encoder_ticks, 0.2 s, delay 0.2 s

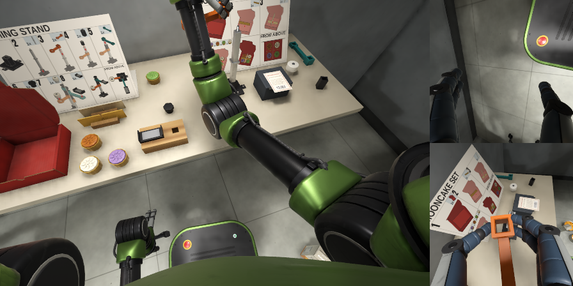R joints -22 62 90 -32 -100 140, 711 -128 1146, 29 -64 -71, -92 -40 -1, 27, tips 0 -21 144, 12 23 146, -12 23 146. L joints 3 -43 129 0 -103 0, 212 228 563, 39 2 -92, -92 -5 -39, 126, tips 0 75 145, 12 -74 147, -12 -74 147. Torso joints 416. Camera 99 -10 1406, 50 -8 -86, -16 -99 0
1793,2758,3076,1684,910,3647,27,0,-21,144,12,23,146,-12,23,146,2080,1557,3517,2048,876,2048,126,0,75,145,12,-74,147,-12,-74,147,416

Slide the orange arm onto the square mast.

1830,2746,3029,1583,912,3728,12,0,1,135,12,0,137,-12,2,138,2082,1557,3517,2047,876,2046,126,0,75,145,12,-74,147,-12,-74,147,416
